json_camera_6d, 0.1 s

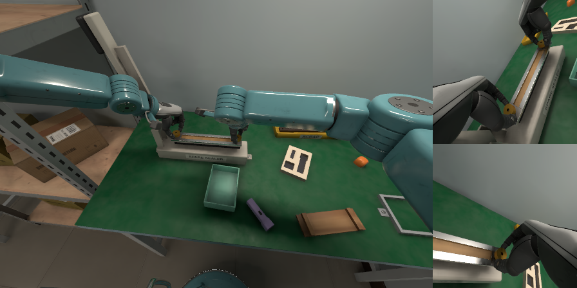R 73 -25 561, -1 66 75, 54 -63 56, 13, tips 13 27 124, 16 66 125, 6 44 63. L -141 -42 575, 0 66 75, -54 63 -56, 13, tips 16 -27 124, 16 -66 125, 7 -45 63. Base. Camera 513, 0 -66 -75
{"right": {"position": [0.073, -0.025, 0.561], "rotation": [-0.842, -0.410, 0.350, 0.539, -0.632, 0.556], "gripper": 0.013, "thumb": [0.013, 0.027, 0.124], "index": [0.016, 0.066, 0.125], "middle": [0.006, 0.044, 0.063]}, "left": {"position": [-0.141, -0.042, 0.575], "rotation": [0.839, 0.406, -0.362, -0.544, 0.628, -0.557], "gripper": 0.013, "thumb": [0.016, -0.027, 0.124], "index": [0.016, -0.066, 0.125], "middle": [0.007, -0.045, 0.063]}, "base": [0.000, 0.000, 0.000]}

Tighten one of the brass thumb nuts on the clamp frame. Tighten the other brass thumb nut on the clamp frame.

{"right": {"position": [0.073, -0.026, 0.560], "rotation": [-0.910, -0.310, 0.275, 0.414, -0.679, 0.606], "gripper": 0.014, "thumb": [0.013, 0.026, 0.124], "index": [0.016, 0.068, 0.125], "middle": [0.006, 0.044, 0.063]}, "left": {"position": [-0.141, -0.043, 0.575], "rotation": [0.910, 0.309, -0.277, -0.415, 0.680, -0.604], "gripper": 0.015, "thumb": [0.016, -0.026, 0.124], "index": [0.016, -0.068, 0.125], "middle": [0.007, -0.045, 0.063]}, "base": [0.000, 0.000, 0.000]}
